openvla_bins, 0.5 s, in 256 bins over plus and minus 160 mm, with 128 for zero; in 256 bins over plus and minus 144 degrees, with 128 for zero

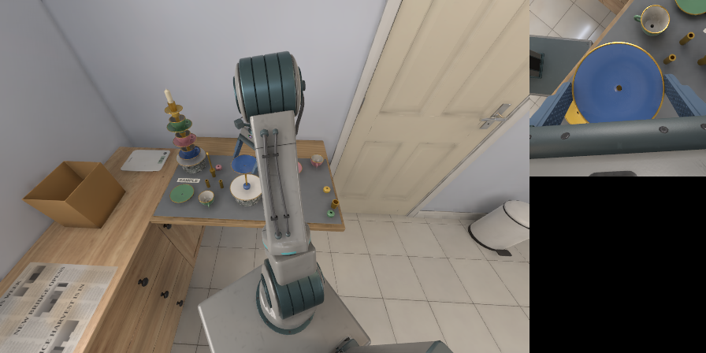R -75 -54 739, -37 83 42, -66 -55 50, 107. Base. Head -31 48. Camera 1553, 0 -67 -74

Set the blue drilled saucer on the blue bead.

128 129 129 128 128 128 221 128 128 128 128 128
